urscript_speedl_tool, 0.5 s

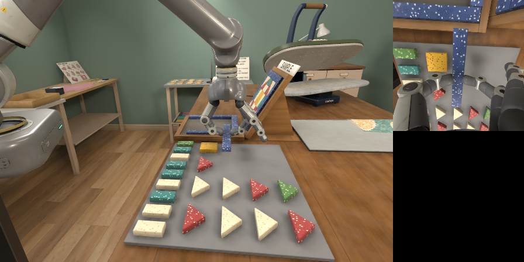R 86 271 661, 2 100 0, 99 -2 -13, 18, tips 0 -22 158, 30 108 170, 0 18 160, -30 108 170. Base. Camera 340, -1 36 93, 100 4 0

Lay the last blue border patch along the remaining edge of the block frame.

speedl(in_tool([0.170, -0.169, -0.004, 0.00, 0.00, 0.00]), a=5)
rq_move(251)
set_thumb([0.000, 0.000, 0.000])
set_index([0.000, 0.000, 0.000])
set_middle([0.000, 0.000, 0.000])
set_ring([0.000, 0.000, 0.000])
set_base([0.000, 0.000, 0.000])
